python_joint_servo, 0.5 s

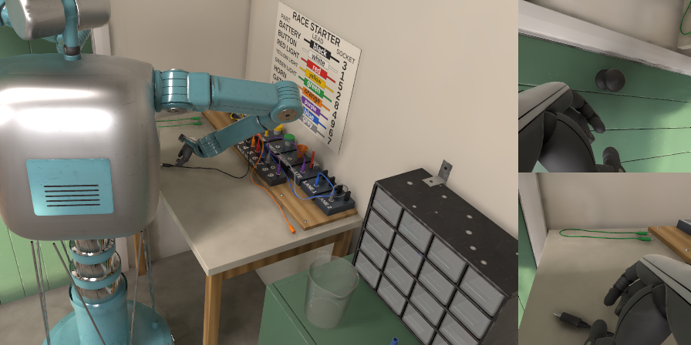R joints 55 84 -111 131 -39 -31 153, 318 -250 28, 12 59 -80, 98 -20 0, 12, tips 17 28 106, 17 66 108, 6 43 74. L joints 118 16 -94 129 76 -113 91, 383 102 295, 4 50 -87, -99 10 1, 12, tips 18 -28 107, 17 -66 108, 7 -44 74. Torso joints 315. Base. Camera -1100 -215 994, 80 -18 -58, -16 -98 9
right.servo_j([0.966, 1.464, -1.944, 2.282, -0.681, -0.549, 2.665])
right.gripper.move(0.012)
right.move_thumb(0.017, 0.028, 0.106)
right.move_index(0.017, 0.066, 0.108)
right.move_middle(0.006, 0.043, 0.074)
left.servo_j([2.055, 0.279, -1.648, 2.248, 1.320, -1.971, 1.582])
left.gripper.move(0.012)
left.move_thumb(0.018, -0.028, 0.107)
left.move_index(0.017, -0.066, 0.108)
left.move_middle(0.007, -0.044, 0.074)
torso.move(0.315)
base.move(0.000, 0.000, 0.000)

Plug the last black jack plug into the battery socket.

right.servo_j([1.035, 1.347, -2.044, 2.268, -0.650, -0.657, 2.655])
right.move_thumb(0.017, 0.027, 0.106)
left.servo_j([2.056, 0.279, -1.647, 2.248, 1.322, -1.972, 1.582])
left.move_thumb(0.017, -0.028, 0.107)
left.move_middle(0.006, -0.044, 0.075)
